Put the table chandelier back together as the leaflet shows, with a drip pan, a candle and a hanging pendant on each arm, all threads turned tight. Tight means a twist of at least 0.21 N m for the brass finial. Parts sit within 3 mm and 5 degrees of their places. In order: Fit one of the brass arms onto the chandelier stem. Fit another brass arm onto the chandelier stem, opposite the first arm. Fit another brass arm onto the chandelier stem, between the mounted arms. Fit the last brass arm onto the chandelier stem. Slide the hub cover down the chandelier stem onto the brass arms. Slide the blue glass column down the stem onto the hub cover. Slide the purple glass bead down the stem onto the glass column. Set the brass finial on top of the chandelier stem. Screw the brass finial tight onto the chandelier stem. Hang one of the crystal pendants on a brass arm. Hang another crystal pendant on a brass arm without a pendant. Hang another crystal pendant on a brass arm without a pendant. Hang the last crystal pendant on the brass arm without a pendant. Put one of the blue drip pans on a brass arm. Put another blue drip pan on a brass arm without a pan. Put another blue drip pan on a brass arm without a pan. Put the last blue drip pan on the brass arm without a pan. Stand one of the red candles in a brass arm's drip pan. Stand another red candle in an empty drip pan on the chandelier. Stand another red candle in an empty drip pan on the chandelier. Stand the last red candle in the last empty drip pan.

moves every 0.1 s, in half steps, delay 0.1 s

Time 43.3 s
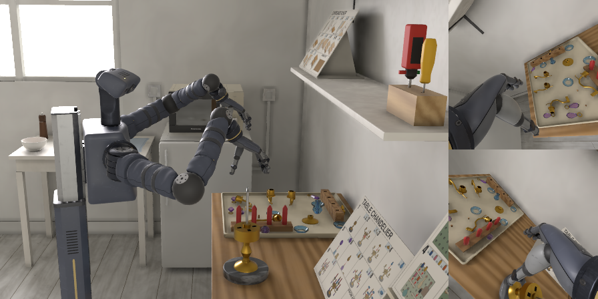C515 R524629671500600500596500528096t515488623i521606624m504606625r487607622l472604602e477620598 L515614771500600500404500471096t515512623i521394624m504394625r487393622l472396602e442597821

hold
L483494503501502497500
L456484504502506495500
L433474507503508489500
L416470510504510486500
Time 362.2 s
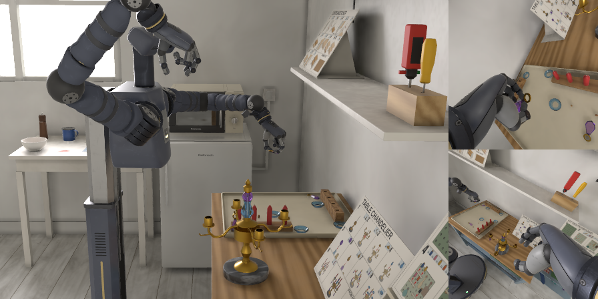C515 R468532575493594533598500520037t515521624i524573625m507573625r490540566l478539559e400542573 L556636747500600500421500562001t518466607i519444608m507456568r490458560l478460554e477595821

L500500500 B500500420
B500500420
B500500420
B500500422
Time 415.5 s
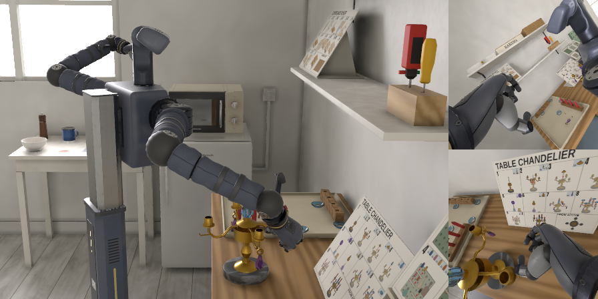C515 R545652591470566569593538504015t517525607i517568608m506543574r490540566l478539559e465582571 L418551803556577468433564538033t515486610i515420610m507456574r491460566l479461560e330561776

R541470615494462506500
R532480619488466502500
R527488622484472500500
R519496625483476498500
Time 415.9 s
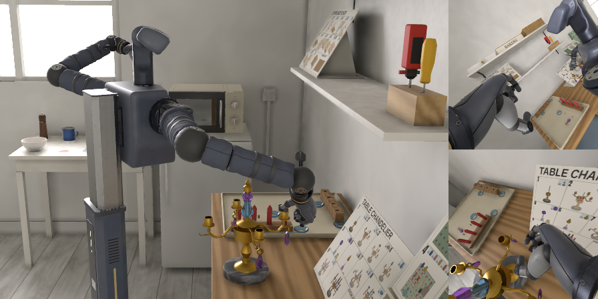C515 R554645615448566554585543529016t517525607i517568607m506543574r490540566l478539559e483580573 L418551803556577468433564538033t515486610i515420610m507456574r491460566l479461560e330561776

R513502626481478495500
R507510624477482492500
R502514623477486492500
R497520623478488489500
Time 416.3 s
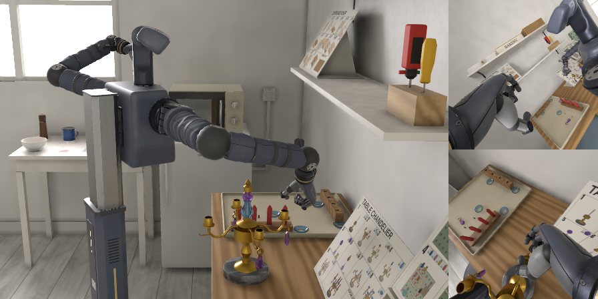C515 R557646642443575534581546536016t517525607i517568607m506544574r490540566l478539559e497580578 L418551803556577468433564538033t515486610i515420610m507456574r491460566l479461560e330561776

R493524623477490488500
R487528621474492487500
R484532619473494485500e586520569
R480536616475498484500e587516582
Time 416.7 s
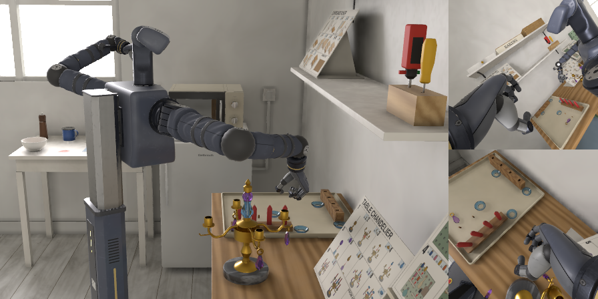C515 R555651669447584515582546535016t517525607i517568607m506544574r490540566l478539559e514584589 L418551803556577468433564538033t515486610i515420610m507456574r491460566l479461560e330561776

R475538617474500482500
R472542614474500482500
R468544611475502480500
R464548609475504480500
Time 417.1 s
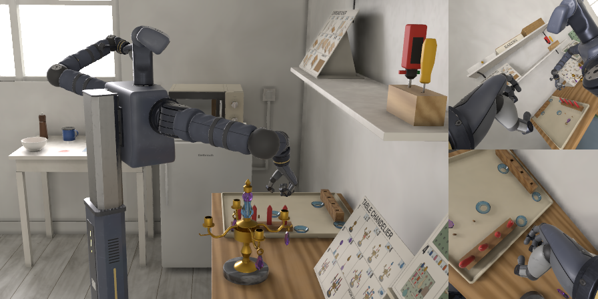C515 R551660694458591496587541527016t517525607i517568607m506544574r490540566l478539559e533589610 L418551803556577468433564538033t515486610i515420610m507456574r491460566l479461560e330561776

R460550609475506480500e549532658
R456552607474506478500e531534671
R453552606476508477500e509538673
R449556602476508477500e485544675
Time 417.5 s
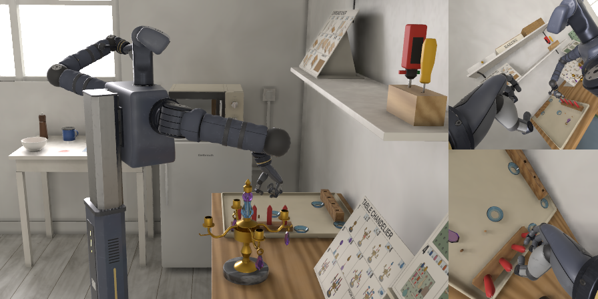C515 R542673720474594477594530515016t517525607i517568607m506544574r490540566l478539559e544599654 L418551803556577468433564538033t515486610i515420610m507456574r491460566l479461560e330561776

R444558597475508475500e463548672
R444554588477508474500e443548657
R449550576478508478500e432544636
R454542565482506480500
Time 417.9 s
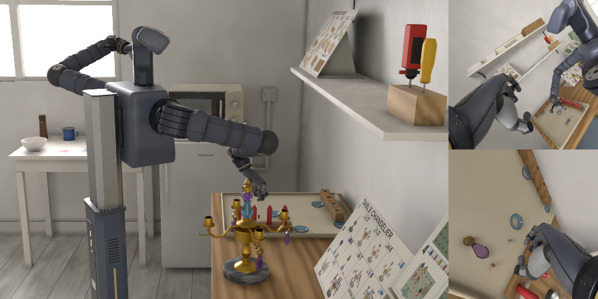C515 R532684737487592463599516505016t517525607i517568607m506544574r490540566l478539559e537607682 L418551803556577468433564538033t515486610i515420610m507456574r491460566l479461560e330561776

R458536553486506483500
R468530541490504485500e434544559
R476524531491502489500e442544536
R485514518e464528522
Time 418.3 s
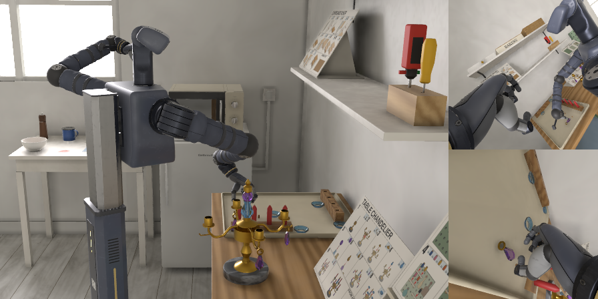C515 R524692749497588452600503499016t517525607i517568607m506544574r490540566l478539559e521616702 L418551803556577468433564538033t515486610i515420610m507456574r491460566l479461560e330561776

R494504506499500498500e488510507
hold
hold
hold
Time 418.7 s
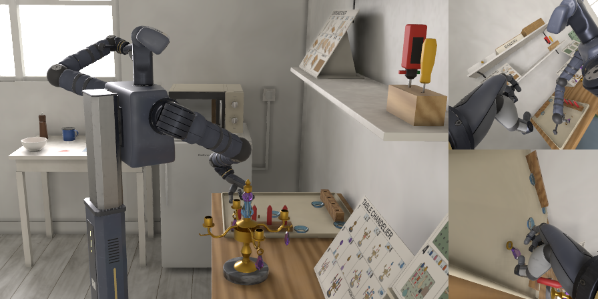C515 R522694752499587450600500499016t517525607i517568607m506544574r490540566l478539559e517619704 L418551803556577468433564538033t515486610i515420610m507456574r491460566l479461560e330561776

R502520499e489518497
R502538499e477534496
R499538498e479532496
R500526500e484524500
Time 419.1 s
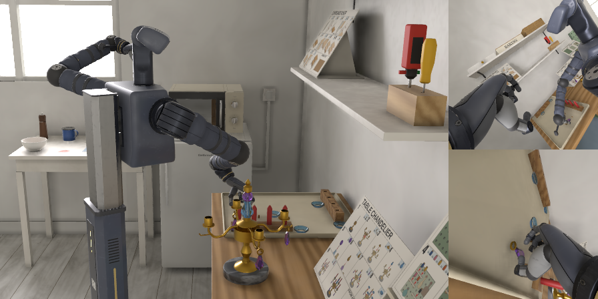C515 R522699752499587450600500499016t517525607i517568607m506544574r490540566l478539559e513625704 L418551803556577468433564538033t515486610i515420610m507456574r491460566l479461560e330561776

R500514500
hold
hold
Rt501505500i501496501
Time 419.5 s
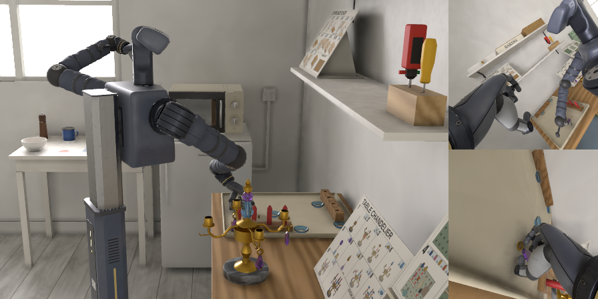C515 R522701752499587450600500499016t517525607i517568607m506544574r490540566l478539559e512626704 L418551803556577468433564538033t515486610i515420610m507456574r491460566l479461560e330561776

R500502500500502500500
Ri500495501
R497502499500500500500i500495500
Rt500501500i500495500
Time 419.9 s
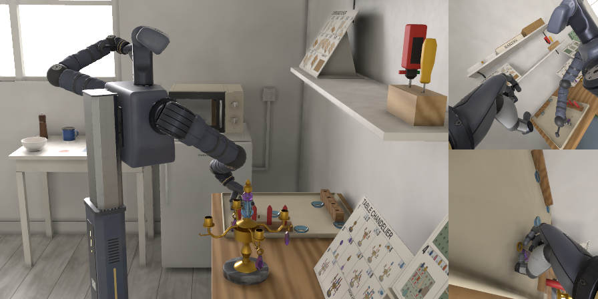C515 R522701752499587450600500498009t518530607i518565608m506543574r490540566l478539559e512626704 L418551803556577468433564538033t515486610i515420610m507456574r491460566l479461560e330561776

Rt500501500i501495500
Rt500502500i501495500
Rt500503500i501495500
Rt500504500i500495500
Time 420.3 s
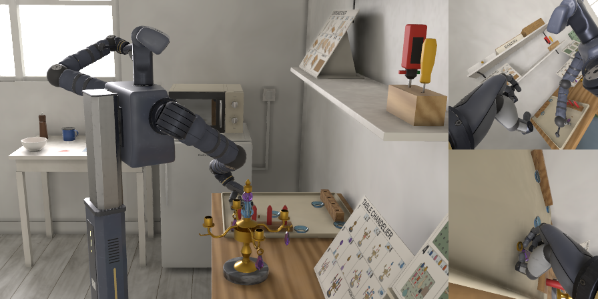C515 R522701752499587450600500498004t518532607i519559608m506543574r490540566l478539559e512626704 L418551803556577468433564538033t515486610i515420610m507456574r491460566l479461560e330561776

Ri500495500
Rt500499500i500499500
Rt500501498i500498498m500500499r500501498l501500499
Rm500500497r500500497l501500497
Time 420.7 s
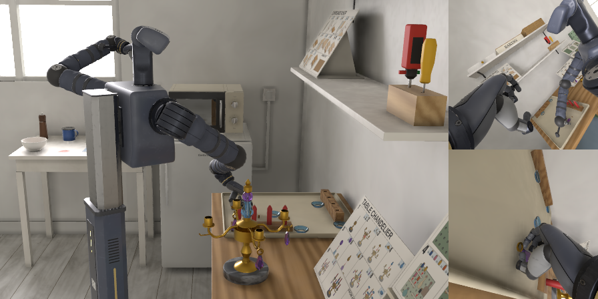C515 R522701752499587450600500498002t517533607i518557608m506543574r490540566l479539559e512626704 L418551803556577468433564538033t515486610i515420610m507456574r491460566l479461560e330561776

Rt501503499i501497499
R500500500i500498500m500500497r500500497
Rt500501500m500500497r500500497l500500498
Rt500502499r500501498l500501498
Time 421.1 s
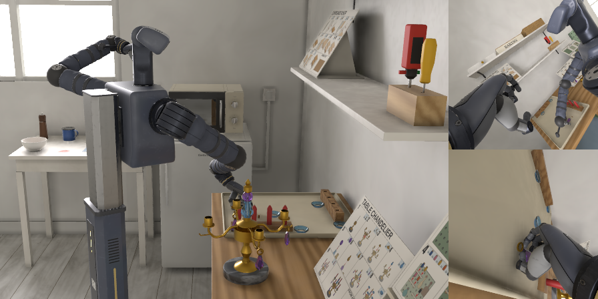C515 R522701752499587450600500498001t518534606i519557607m506543570r490540563l479540556e512626704 L418551803556577468433564538033t515486610i515420610m507456574r491460566l479461560e330561776

Rt500503499i500497499m500500498r500501498
Rm500501498l500501499
R500488500500498500500r500501498l500500499
R499466503503494501500
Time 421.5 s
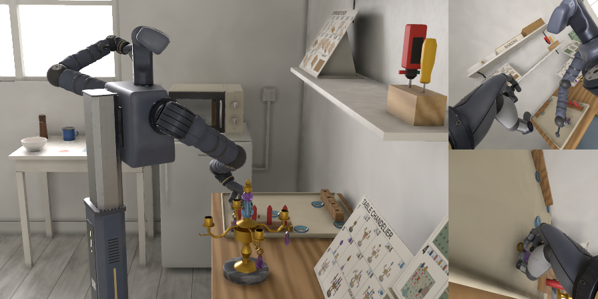C515 R522700752499587450600500499001t517534607i519557608m506544567r490541560l479541554e513626703 L418551803556577468433564538033t515486610i515420610m507456574r491460566l479461560e330561776

R503438510507484501500t500502499
R504412516513470499500
R504392520517460502500m500499501r500500501l500500501
R506382524519454505500
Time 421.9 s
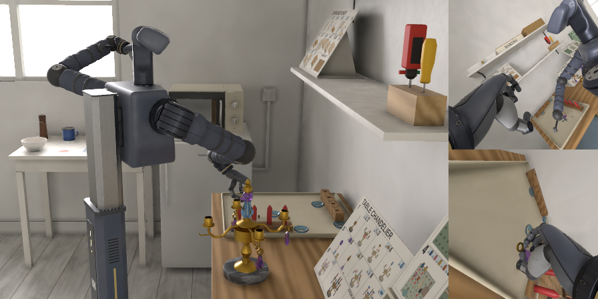C515 R522685755507590458599499516002t517534607i519556608m506544567r490541559l478540554e520620700 L418551803556577468433564538033t515486610i515420610m507456574r491460566l479461560e330561776

R507378526520452507500
R507376526519452510500
R507374526518452513500e549428452
R507374526518452513500t501503499m500500499r500500499l501500499e542430452
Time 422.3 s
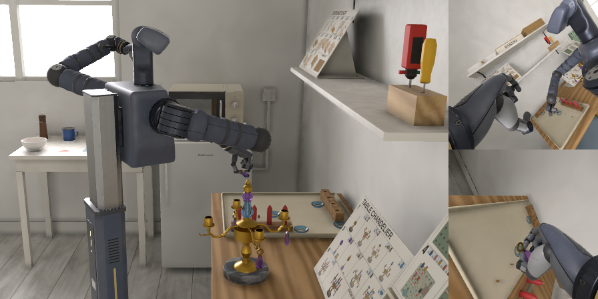C515 R524658761514596476586500550001t517534607i519556608m506544568r490541560l478540555e533606690 L418551803556577468433564538033t515486610i515420610m507456574r491460566l479461560e330561776

R509376525517452514500e535436448
R509376525514452517500t500503498e526458451
R509382525514454517500t500504498i501496499m500501499e516466463
R510398522511460517500
